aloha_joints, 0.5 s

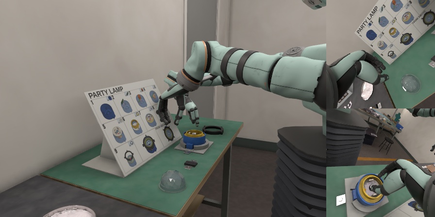R joints 72 43 -53 69 149 -112 -28, 507 -135 101, -25 -7 -97, -31 95 1, 15, tips 13 20 104, 13 59 105, 6 36 63. L joints 78 63 -55 97 94 -77 50, 595 187 202, 0 0 -100, -91 41 0, 13, tips 12 -27 104, 18 -52 105, 4 -52 105. Torso joints 220. Camera 582 876 401, 5 -97 -23, -100 -5 -1
[1.359, 1.102, -0.954, 1.694, 1.645, -1.347, 0.867, 0.16, 0.012, -0.027, 0.104, 0.018, -0.052, 0.105, 0.004, -0.052, 0.105, 1.262, 0.742, -0.934, 1.202, 2.595, -1.952, -0.496, 0.19, 0.013, 0.020, 0.104, 0.013, 0.059, 0.105, 0.006, 0.036, 0.063, 0.220]

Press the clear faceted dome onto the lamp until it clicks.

[1.170, 1.024, -0.991, 1.672, 1.392, -1.160, 0.833, 0.95, 0.012, 0.007, 0.104, 0.018, -0.086, 0.105, 0.003, -0.086, 0.106, 0.956, 1.186, -0.717, 1.736, 2.427, -1.580, -0.407, 0.19, 0.013, 0.019, 0.104, 0.013, 0.059, 0.105, 0.005, 0.036, 0.062, 0.220]
